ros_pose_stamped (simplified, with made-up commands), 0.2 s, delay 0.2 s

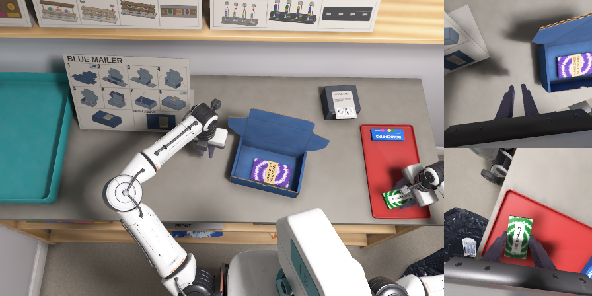R 396 -437 817, 0 0 -100, 95 30 0, 57. L 492 246 921, 0 0 -100, -21 -98 0, 20. Base. Camera 8 183 2127, 39 1 -92, 4 -100 1
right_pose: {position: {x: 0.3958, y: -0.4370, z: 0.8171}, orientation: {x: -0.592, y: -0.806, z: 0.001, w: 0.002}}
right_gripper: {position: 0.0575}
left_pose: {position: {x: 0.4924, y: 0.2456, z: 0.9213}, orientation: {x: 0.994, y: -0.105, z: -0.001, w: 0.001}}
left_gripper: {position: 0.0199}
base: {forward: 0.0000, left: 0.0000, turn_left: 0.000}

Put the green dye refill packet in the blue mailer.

right_pose: {position: {x: 0.3963, y: -0.4276, z: 0.8731}, orientation: {x: -0.613, y: -0.790, z: 0.004, w: 0.000}}
right_gripper: {position: 0.0475}
base: {forward: 0.0002, left: 0.0000, turn_left: 0.000}
